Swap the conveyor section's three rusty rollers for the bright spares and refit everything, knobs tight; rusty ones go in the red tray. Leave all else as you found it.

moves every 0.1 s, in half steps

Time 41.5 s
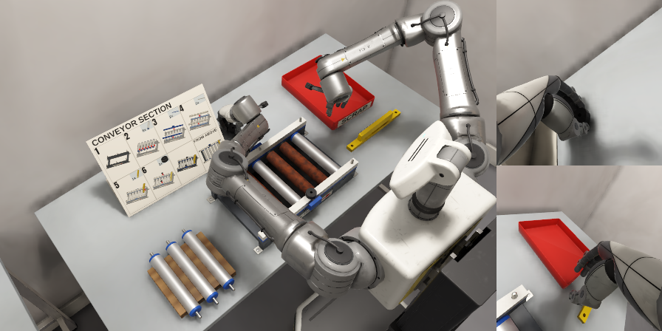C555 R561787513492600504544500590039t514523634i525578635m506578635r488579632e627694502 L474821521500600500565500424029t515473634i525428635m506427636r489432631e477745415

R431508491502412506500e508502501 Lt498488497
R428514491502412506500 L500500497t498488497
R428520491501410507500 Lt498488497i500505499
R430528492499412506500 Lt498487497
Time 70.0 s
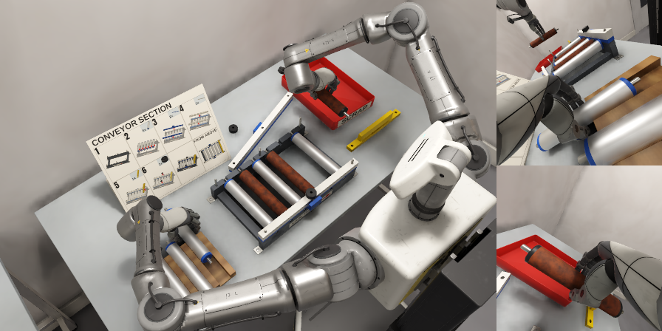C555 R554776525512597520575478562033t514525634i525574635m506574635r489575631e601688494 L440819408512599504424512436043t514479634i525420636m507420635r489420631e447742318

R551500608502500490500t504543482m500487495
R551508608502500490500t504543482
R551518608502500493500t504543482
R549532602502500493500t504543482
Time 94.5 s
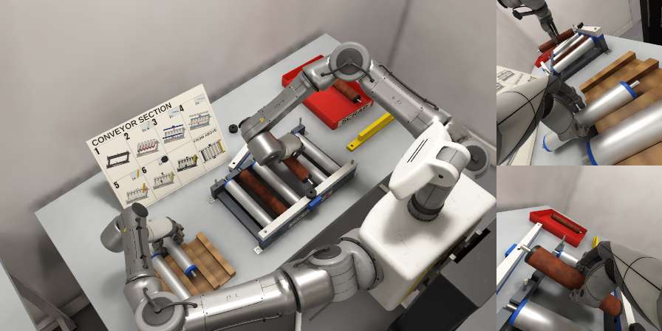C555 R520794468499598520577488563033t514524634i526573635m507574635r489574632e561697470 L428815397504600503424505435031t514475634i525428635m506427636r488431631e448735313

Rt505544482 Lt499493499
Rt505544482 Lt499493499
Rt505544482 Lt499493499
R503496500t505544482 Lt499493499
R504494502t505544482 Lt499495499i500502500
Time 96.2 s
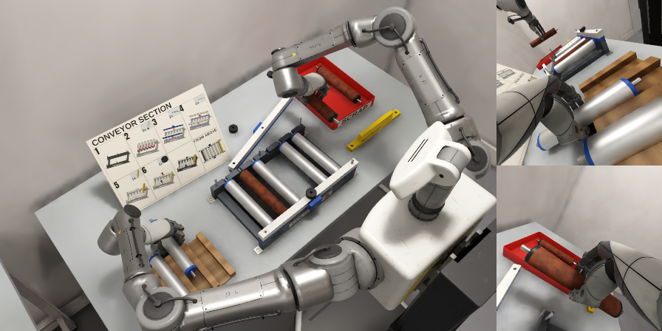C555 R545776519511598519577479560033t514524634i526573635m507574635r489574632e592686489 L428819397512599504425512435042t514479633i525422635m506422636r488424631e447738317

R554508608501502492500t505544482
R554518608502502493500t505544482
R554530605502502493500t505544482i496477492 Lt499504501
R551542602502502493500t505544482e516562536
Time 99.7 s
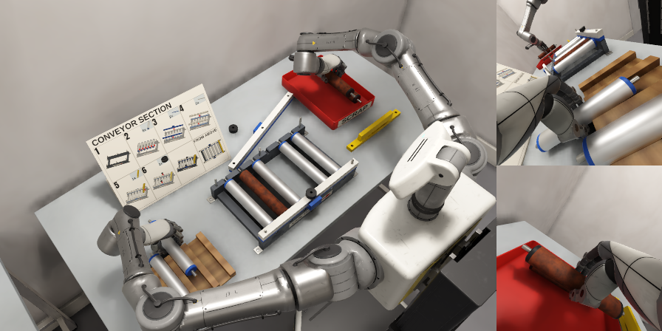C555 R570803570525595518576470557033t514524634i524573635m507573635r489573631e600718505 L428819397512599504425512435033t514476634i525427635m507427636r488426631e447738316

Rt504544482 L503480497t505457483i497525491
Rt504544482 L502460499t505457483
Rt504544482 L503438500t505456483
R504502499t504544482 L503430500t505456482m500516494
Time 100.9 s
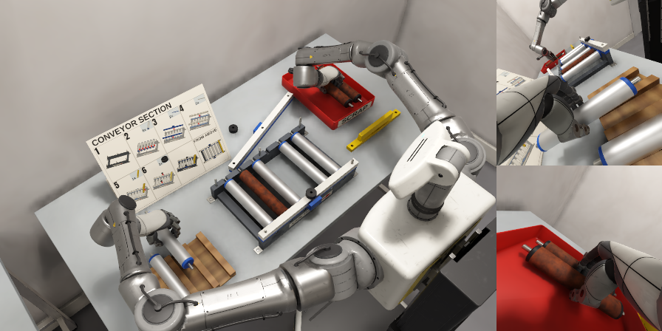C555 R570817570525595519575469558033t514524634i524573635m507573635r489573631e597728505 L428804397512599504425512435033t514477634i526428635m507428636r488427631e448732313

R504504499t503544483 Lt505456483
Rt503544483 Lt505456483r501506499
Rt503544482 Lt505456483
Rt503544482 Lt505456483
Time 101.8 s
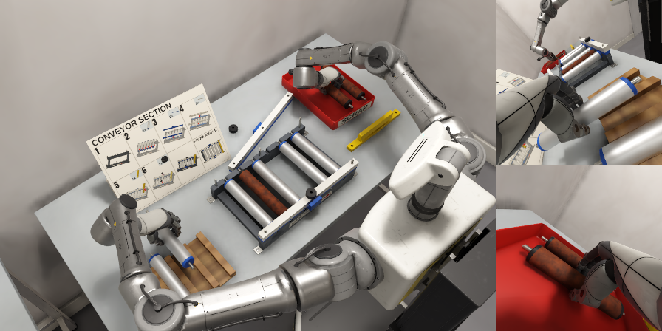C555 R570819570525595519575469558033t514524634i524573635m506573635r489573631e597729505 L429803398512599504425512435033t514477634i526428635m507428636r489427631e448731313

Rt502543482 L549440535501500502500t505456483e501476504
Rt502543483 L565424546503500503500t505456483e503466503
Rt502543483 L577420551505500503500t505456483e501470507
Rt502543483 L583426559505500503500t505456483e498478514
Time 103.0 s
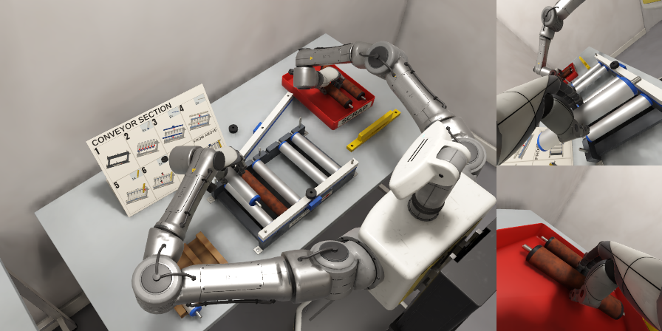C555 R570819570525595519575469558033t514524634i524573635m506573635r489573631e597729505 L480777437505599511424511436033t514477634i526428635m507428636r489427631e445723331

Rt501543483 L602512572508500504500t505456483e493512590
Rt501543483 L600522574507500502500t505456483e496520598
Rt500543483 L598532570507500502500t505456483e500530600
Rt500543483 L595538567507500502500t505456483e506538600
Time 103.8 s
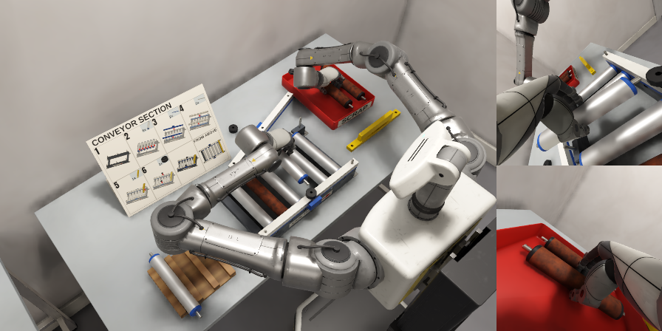C555 R571819570525595519575469558033t514524634i523573635m506573635r489573631e597728505 L518794466500599517423511437033t514477634i526428635m507428636r489427631e448738370

Rt500543483 L522556511t505456482
Rt500543483 L506536501t506456483
Rt500543483 L500518497t506456483
Rt499543483i499478493 Lt506456482
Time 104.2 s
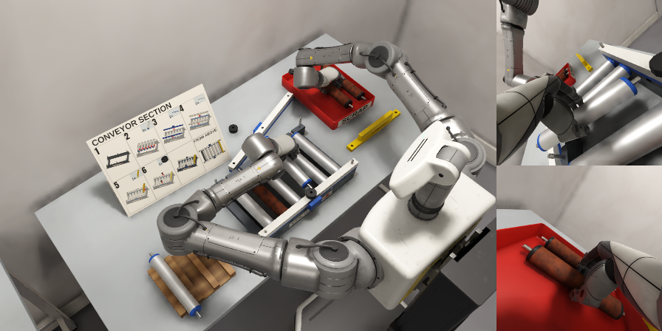C555 R571819570525595519575469558033t514524634i524573635m506573635r489573631e597729505 L521802468500598519423512437033t514477634i526428635m507428636r489427631e449746373

Rt499543483 Lt506456482
Rt499543483 L502498499t506456482
Rt499543483 Lt506456482
Rt499543483 Lt506456482
Rt499543483m500486495 Lt506456482
Rt499543483 L500496497t506456482
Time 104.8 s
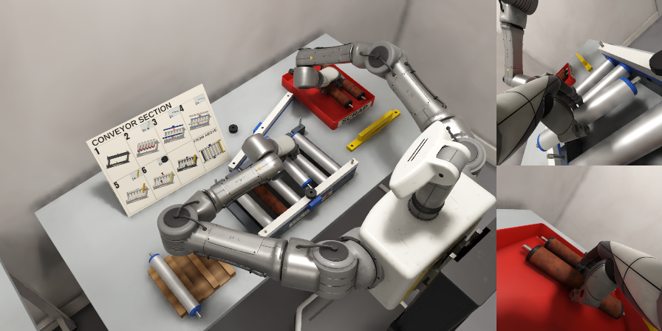C555 R571819570525595519575469558033t514524634i524574635m506573635r489573631e597729505 L521803468500598519423512437033t514477634i526428635m507428636r489427631e449746373

Rt499543483 L499498496t506456482
Rt499543483 Lt506456482
Rt499543483 Lt506456482
Rt498543483 Lt506456482
Rt498543483 Lt506456482
Rt498543483 Lt506456482
Rt498543483 L501500494501498502500t506456482
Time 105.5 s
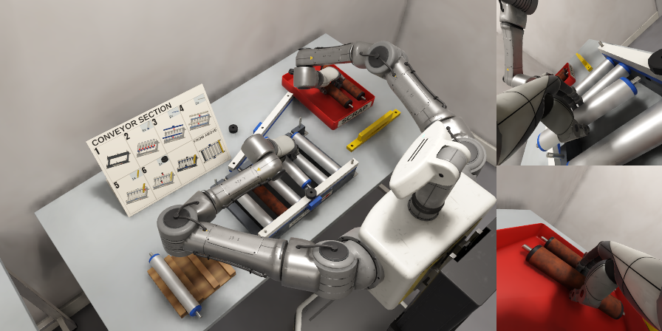C555 R571819570525595519575469558033t514524634i524573635m506573635r489573631e597729505 L520803467500598519423512437033t514477634i526428635m507428636r489427631e449747373

Rt498543483 L501508492t506456482
Rt498543483 L502512490501498502500t506456482
Rt498543483 L505512491t506456482
Rt498543483 L510510490t506456482
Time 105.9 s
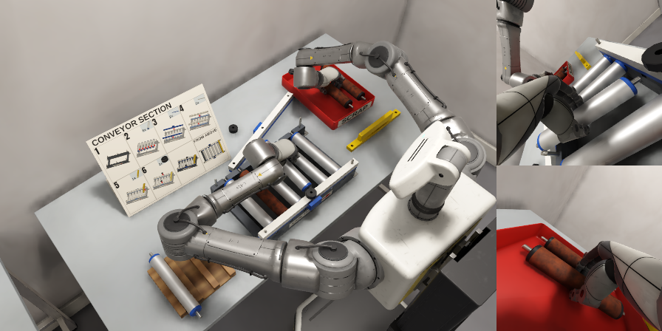C555 R571819570525595519575469558033t514524634i524573635m506573635r489573631e597729505 L521806466499598520424512436033t514477634i526428635m507428636r489427631e449750371

Rt498543483 L511504488t506456482
Rt498543483 L510500490t506456482
Rt498543483 L508498491t506456482
Rt498543483 L507498497t506456482
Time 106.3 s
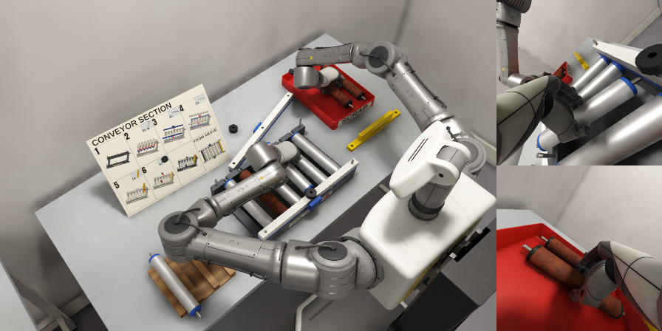C555 R571819570525595519575469558033t514524634i524574635m506573635r489573631e597729505 L522807465499598520424512436033t514477634i526428635m507428636r489427631e449752371

Rt497543483 L510496500t506456482
Rt497543483 L511496501t506456482
Rt497543483 L513496500t506456482
Rt497543483 L507496497500500500500t506455482
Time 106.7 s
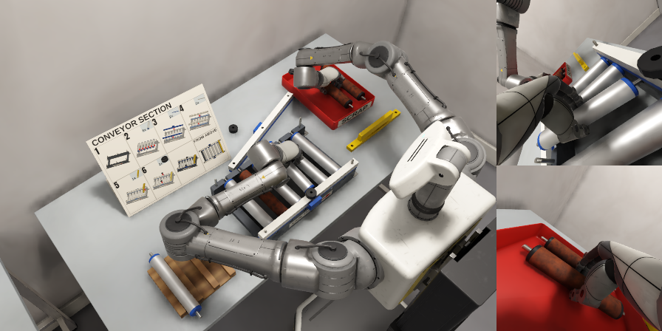C555 R571819570525595519575469558033t514524634i524573635m506573635r489573631e597729505 L524807465499598520424512436033t514477634i526429635m507428636r489427631e450752372

Rt497543483 L498496491t507455482
Rt497543483 L495496491t507455482
Rt497543483 L499498493t507455482
Rt497543483 Lt507455482
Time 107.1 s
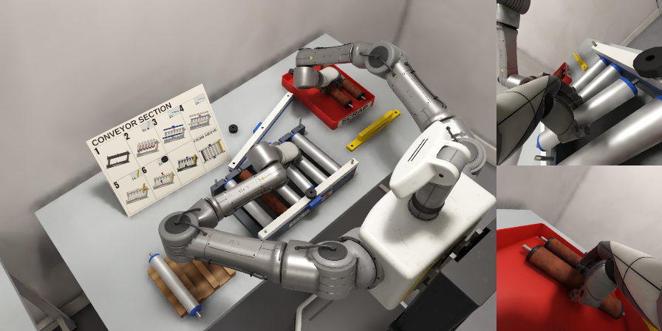C555 R571819570525595519575469558033t514524634i524573635m506573635r489573631e597729505 L523807464499598520424512436033t514477634i526429635m507428636r489427631e449752371

Rt497543483 Lt507455482
Rt497543483 L500496497t507455482
Rt497543483 Lt507455482
Rt497543483 Lt507455482
Rt497543483m500486495 L505498493t507455482
Rt496543483 L511498488t507455482
Rt496543483 L514498486t507455482
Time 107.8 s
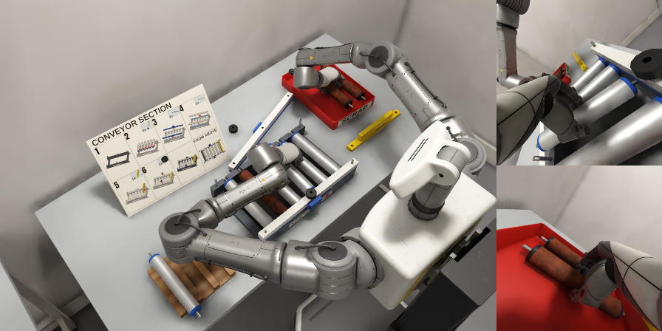C555 R571819570525595519575469558033t514524634i524573635m506573635r489573631e597729505 L524808463499598520424512436033t514477634i526429635m507428636r489427631e449753371

Rt496543483 L513498487t507455482
Rt496543483 L508502491499500498500t507455482
Rt496543483 L502504496495500497500t507455482
Rt496543483 L500508497492500493500t507455482
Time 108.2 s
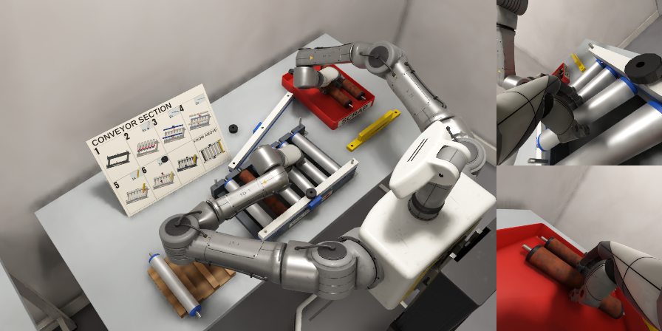C555 R571819570525595519575469558033t514524634i524573635m506573635r489573631e597729505 L525809462500598518424512436033t514477634i526429635m507428636r489427631e449754371

Rt496543483 L499510498491498492500t507455482
Rt496543483 L499510498491498492500t507455482
Rt496543483 L499508498492500493500t507455482
Rt496543483 L501506502493502495500t507455482e502486512
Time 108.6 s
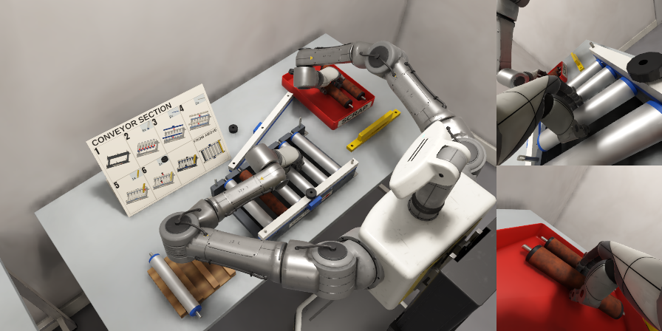C555 R571819570525595519575469558033t514524634i524573635m506573635r489573631e597729505 L525811462505599512425512435033t514477634i526429635m507428636r489427631e449753371

Rt496543483 L501504502495504497500t507455482
Rt496543483 L502504499t507455482
Rt496543483 L500502497499498498500t507455482
Rt496543483 Lt507455482
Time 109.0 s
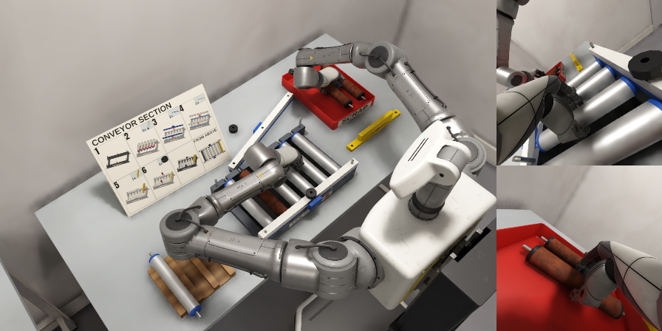C555 R571819570525595519575469558033t514524634i524573635m506573635r489573631e597729505 L525812462508599510425512435033t514477634i526429635m507428636r489427631e450752372

Rt495543483 Lt507455482
Rt495543483r501494498 Lt507455482
Rt495543483 Lt507455482
R500500497t497537487i499481494m500488496 L502502499t506461486i497521493m499513495r500505499
Rt497516496i500492498m500495498r500498500 Lt502483496i498509497m499505498r500502500
R502498499t500499500i499500500m499500500r499500500 Lt500501500i500499500m500499500r500499500
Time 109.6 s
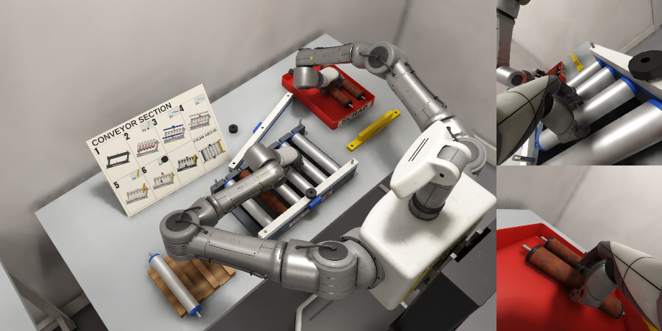C555 R571819570525595519575469558033t514524634i525574635m507574635r490574631e597729505 L525812462508599510425512435033t514477634i526429635m507428636r489427631e450752372

R502498499i499501500m500501500r499501500 L502500499
Lm500499500
Rt500501500i500501500m500501500r500501500 Lt500500499i500499500m500498500r500499500
Rt500499500i500502500m500502500r500502500 Lt500501500i500498500m500497500r500498500
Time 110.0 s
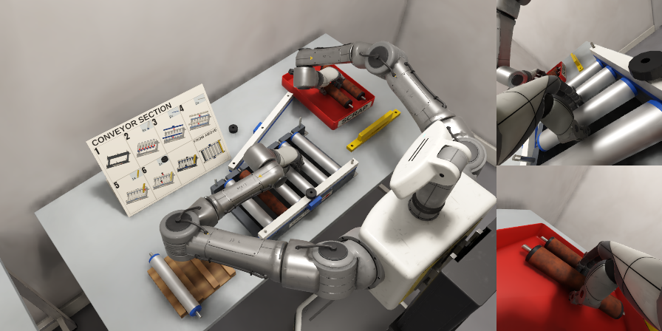C555 R570819570525595519575469558038t514521634i524575635m507575635r489575631e597729505 L525812462508599510425513435036t514479634i526427636m507428636r489425631e449752372

Rt499496499i500506500m500506500r500505500 Lt499504499i500494499m500492499r500494500
Rt500497500m500505500 Lt499503500i499494500m500490499r500494500
Rt500499500i501503500m500502500 Lt500502500i499496500m499489499r500497500
Rt500502500i501499500m500499500 Lt500501500m499488500
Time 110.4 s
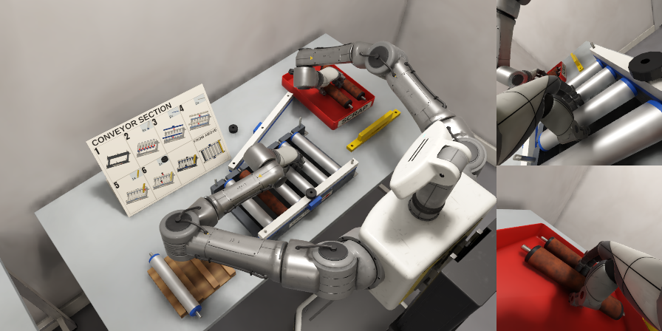C555 R570819570525595519575469558046t513519634i524581635m506581635r489580631e597729505 L525812462508599510425512435040t514479634i525420635m507426634r489419632e449752372

Rt501503500 Lm499488501
R502496499 L503502500t500501500m499488502
R502484499 L504490499m499487503
R503468500t500502500 L504474499m499487503
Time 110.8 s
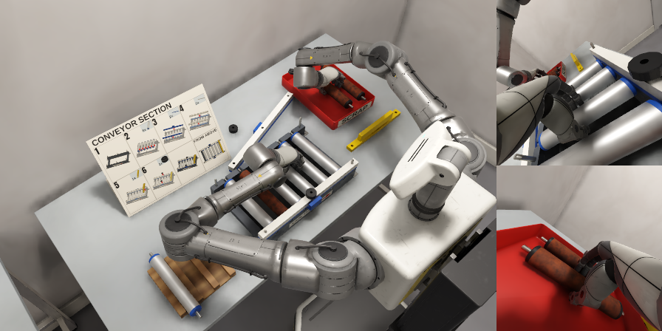C555 R570818570525595519575469558042t514521634i525579635m506579635r489580631e597728505 L525811461508599509425512435042t514479634i525420635m506422634r489420632e449751372

R503448497 L503448500m500489503
R503432497 L500422497t500499500m501501501
R499406493 L487402487m501507499
R495388484 L472392474m500508499
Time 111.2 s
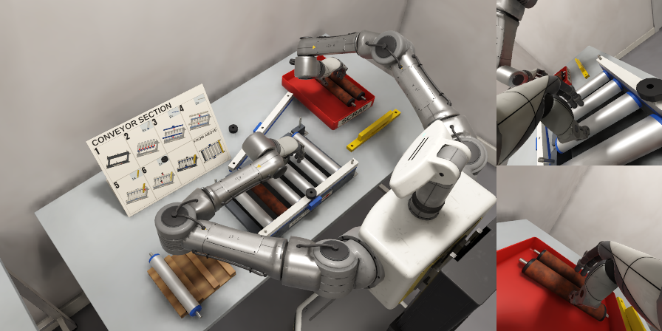C555 R570804570525595519575469558041t514522634i525579635m506579635r489580631e601717505 L524797461508599509425512435045t514479634i525420635m507415636r489420632e448740371

R482384465498500501500 L448404457498500501500e485416440
R472392446 L428422445m500503500e486430422
R459414423497500503500 L413446436m500501500e488452405
R449436405497500503500 L404464431497500500500
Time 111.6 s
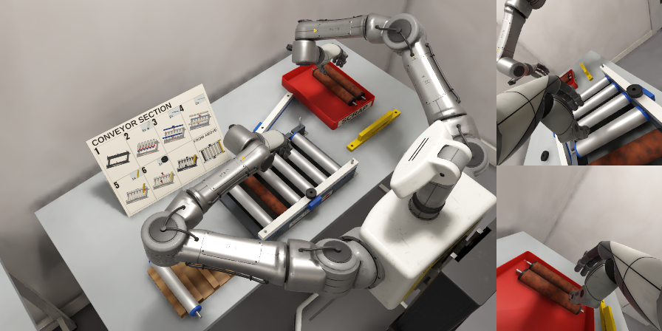C555 R565781560523596518575471559041t514522634i525579635m506579635r489580631e603701501 L510780451507599510425512435042t514478634i525420635m506420635r489420632e445725354

R445464393496500501500 L400484426496500501500
R440478390497500503500 L400492426
R440490387495500504500 L400498424496500501500
R440498387495500504500e449492474 L403500421e512486416
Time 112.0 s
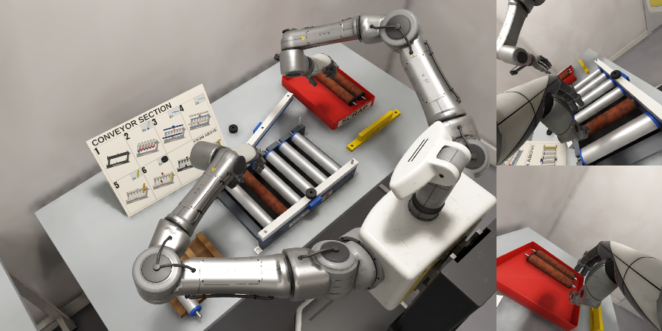C555 R552776537521596517576473560041t514522634i525579635m506579635r489580631e598695497 L489778435507599508425511434042t514478634i525420635m506420635r489420632e445723332

R441500385495500504500e442496472 L408500417497502503500
R440502384495498504500e439500469 L410500413495502504500
R440502384495498504500e432490457 L415500410
R440502387495500504500e430490451 L418500407
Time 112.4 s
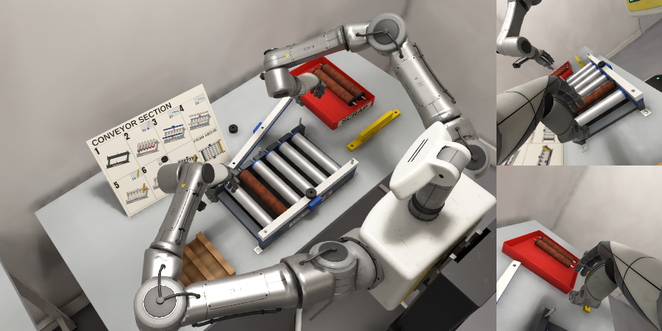C555 R539776513518597515575476561041t514522634i525579635m506579635r489580631e586692489 L470778417506600507425509435042t514478634i525420635m506420635r489420632e450719313

R441500385495500504500e432494450 L422500403496500501500
R441502385494500505500e431490440 L427500400
R441500388494500505500e432494437 L431500399495500504500
R443500387495498504500 L433504395
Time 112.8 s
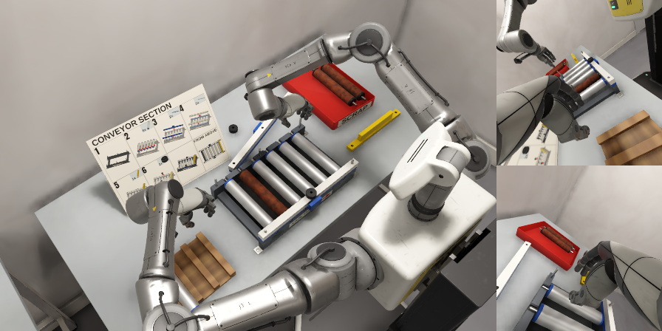C555 R526776489515598513576480562041t514522634i525579635m506579635r489580631e572689477 L453778397505600506425508435042t514478634i525420635m506420635r489420632e457713299

R443502387495498504500 L435514396
R440504387497498505500e434504425 L437528399496500501500
R441512388497500505500e434508417 L442550408
R441522388497500505500e437526425 L448570416496500501500
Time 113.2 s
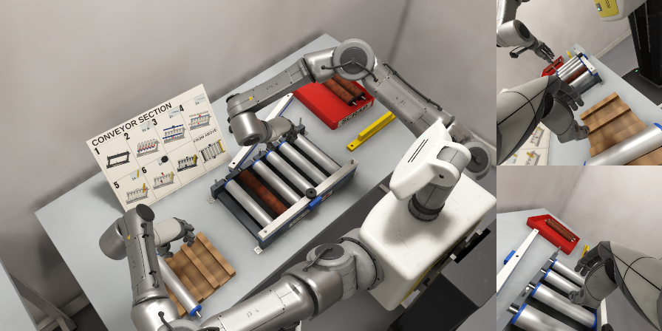C555 R515776468513598512576483563041t514522634i525579635m506579635r489580631e559690462 L441782378504600505425507435042t514478634i525420635m506420635r489420632e463710291

R449542398495498504500 L461588436
R453564409495498504500e443578458 L476596460497500503500
R465586431495500504500e451602480 L489580480
R477602452497500505500e461614496 L498554491
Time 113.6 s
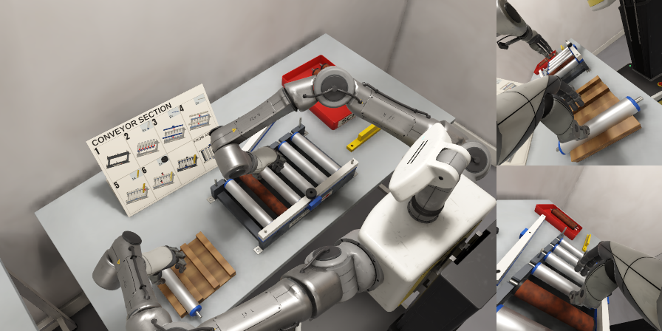C555 R503787447511599510575486564041t514522634i525579635m506579635r489580631e547704453 L434801366504600504425506435042t514478634i525420635m506420635r489420632e461715292

R490588472e474594500 L503526497
R500560487e486564501 L504508499
R503530495e493542503
R503510497e496522501
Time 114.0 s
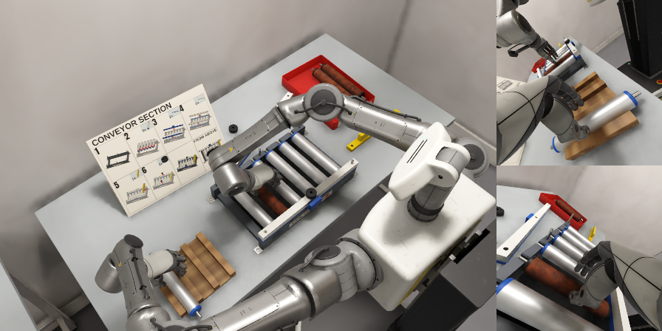C555 R501803442510599509576487564041t514522634i525579635m506579635r489580631e544718453 L433806366504600503424505435042t514478634i525420635m506420635r489420632e460716293

R503502500
hold
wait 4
R506500501 L504496502
hold
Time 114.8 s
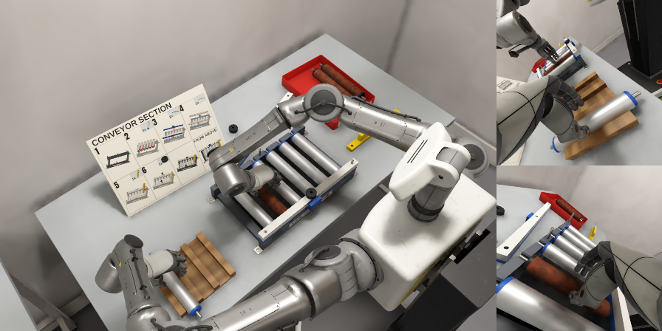C555 R501804442509599509576488564041t514522634i525579635m506579635r489580631e544719454 L433806366504600503425505435042t514478634i525420635m506420635r489420632e460716293

R504498502
L504498499
hold
R504502499 L504504499
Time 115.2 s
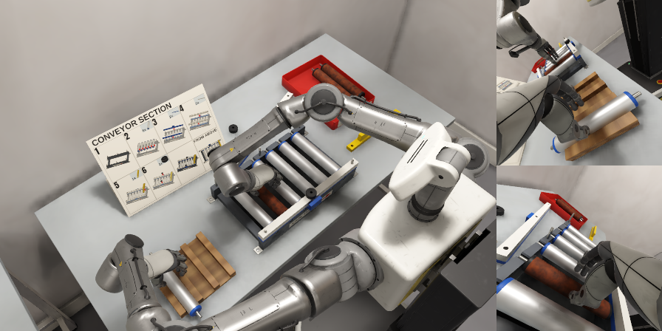C555 R501804442509599509576488564041t514522634i525579635m506579635r489580631e544719454 L434806366504600503425505435042t514478634i525420635m506420635r489420632e460716293

R503512500499500498500 L504522499
R504522502 L503536497
R503528500e496536501 L502540499
R503528500e499540506 L503532500
